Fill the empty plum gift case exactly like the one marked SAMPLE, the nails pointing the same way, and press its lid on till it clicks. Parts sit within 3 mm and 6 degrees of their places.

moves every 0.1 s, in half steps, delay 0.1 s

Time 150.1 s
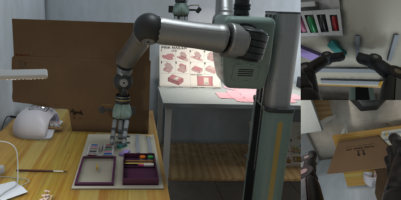C516 R537536667500600500498500400126t500425645i523574647m500574647r477574647e596468720 L480636584498600495512505599018t500519629i523398629m500483630r477398629e502522530

L583500552504526499500
L575500548504524499500
L572500545505522497500
L556498541505516497500
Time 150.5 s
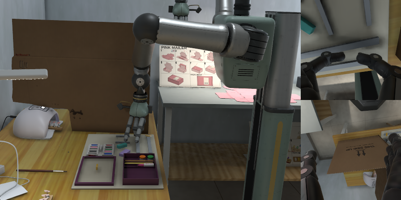C516 R537536667500600500498500400126t500425645i523574647m500574647r477574647e596468720 L497636595498600499530502595018t500519629i523398629m500483630r477398629e501522536

L539498537502510498500e497500532
L521500523502506498500e499498522
hold
hold
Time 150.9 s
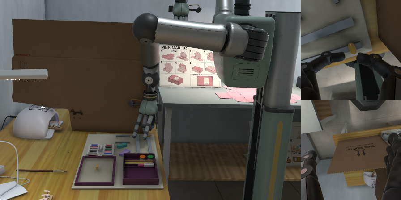C516 R537536667500600500498500400126t500425645i523574647m500574647r477574647e595468720 L504636602500600501537500593018t500519629i523398629m500483630r477398629e501522540

hold
hold
hold
L502508500500502502500
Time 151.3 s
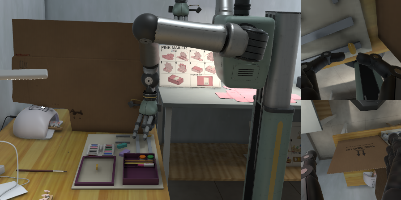C516 R537536667500600500498500400126t500425645i523574647m500574647r477574647e596468720 L504636602500600501537499593018t500519629i523398629m500483630r477398629e501522540

L502516500
L502520500
L502520498
L502516498
